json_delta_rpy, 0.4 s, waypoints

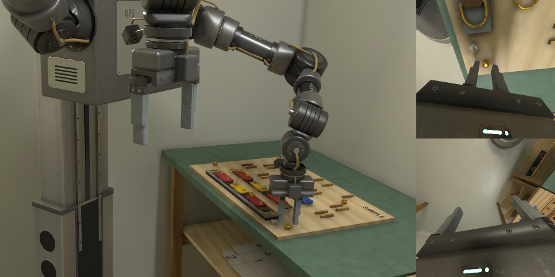R 486 -407 424, 0 0 -100, 0 100 0, 110. L 455 221 41, 0 0 -100, 82 58 0, 28. Base. Camera 941 -1050 627, -49 83 -27, 85 52 5

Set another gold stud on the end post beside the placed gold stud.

{"right": {"position": {"x": -0.2, "y": 0.5, "z": 0.3}}, "left": {"position": {"x": -0.2, "y": 0.1, "z": -15.5}}}
